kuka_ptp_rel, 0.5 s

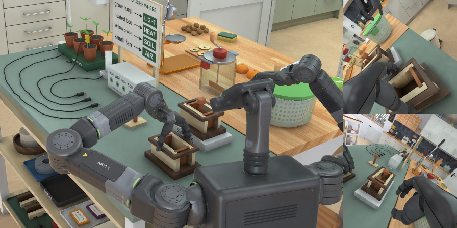R joints 91 57 -36 113 84 -85 31, 492 -215 193, 18 25 -95, 89 38 27, 33, tips 15 23 124, 23 71 126, 6 71 125, -10 40 66, -21 39 60. L joints 113 47 -80 112 104 -67 -6, 457 88 81, 7 3 -100, -32 95 1, 96, tips 19 8 124, 22 -110 121, 4 -109 124, -12 -115 117, -28 -111 97. Torso joints 176. Base. Camera -887 557 947, 83 -29 -47, -30 -95 5

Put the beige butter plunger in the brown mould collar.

L: PTP_REL {A1 4.28, A2 -2.22, A3 0.59, A4 -5.36, A5 2.23, A6 -3.54, A7 -0.42}
L: SET_thumb({thumb_x -2.5, thumb_y 12.5, thumb_z -5.0})
L: SET_index({index_x -0.1, index_y -6.1, index_z -2.8})
L: SET_middle({middle_x -0.1, middle_y -6.9, middle_z -3.3})
L: SET_ring({ring_x -0.1, ring_y -4.0, ring_z -3.2})
L: SET_little({little_x 0.0, little_y -4.6, little_z -3.9})
